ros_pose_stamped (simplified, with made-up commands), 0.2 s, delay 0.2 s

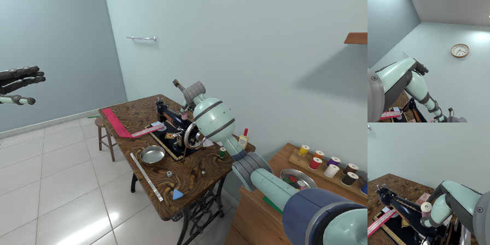R 731 -283 1123, 48 27 -83, 49 -87 0, 30, tips 15 16 124, 15 78 125, 6 44 75, -10 40 66. L 600 185 1343, 6 -100 2, -92 -6 -39, 96, tips 15 12 123, 21 -106 124, 4 -106 125, -13 -107 122. Camera 134 -33 1451, 79 -32 -52, -37 -93 1
right_pose: {position: {x: 0.7308, y: -0.2829, z: 1.1233}, orientation: {x: -0.926, y: -0.244, z: -0.279, w: 0.072}}
right_gripper: {position: 0.0300}
right_thumb: {thumb_x: 0.0152, thumb_y: 0.0158, thumb_z: 0.1244}
right_index: {index_x: 0.0152, index_y: 0.0778, index_z: 0.1253}
right_middle: {middle_x: 0.0063, middle_y: 0.0437, middle_z: 0.0747}
right_ring: {ring_x: -0.0101, ring_y: 0.0398, ring_z: 0.0656}
left_pose: {position: {x: 0.5996, y: 0.1847, z: 1.3426}, orientation: {x: 0.406, y: -0.570, z: 0.607, w: 0.378}}
left_gripper: {position: 0.0960}
left_thumb: {thumb_x: 0.0150, thumb_y: 0.0119, thumb_z: 0.1231}
left_index: {index_x: 0.0211, index_y: -0.1056, index_z: 0.1242}
left_middle: {middle_x: 0.0040, middle_y: -0.1062, middle_z: 0.1253}
left_ring: {ring_x: -0.0126, ring_y: -0.1069, ring_z: 0.1215}

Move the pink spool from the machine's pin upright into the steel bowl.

right_pose: {position: {x: 0.7342, y: -0.2828, z: 1.1165}, orientation: {x: -0.926, y: -0.244, z: -0.279, w: 0.072}}
right_gripper: {position: 0.0201}
right_thumb: {thumb_x: 0.0153, thumb_y: 0.0226, thumb_z: 0.1244}
right_index: {index_x: 0.0152, index_y: 0.0702, index_z: 0.1253}
right_middle: {middle_x: 0.0063, middle_y: 0.0437, middle_z: 0.0748}
right_ring: {ring_x: -0.0101, ring_y: 0.0398, ring_z: 0.0655}
left_pose: {position: {x: 0.5995, y: 0.1847, z: 1.3427}, orientation: {x: 0.405, y: -0.570, z: 0.607, w: 0.377}}
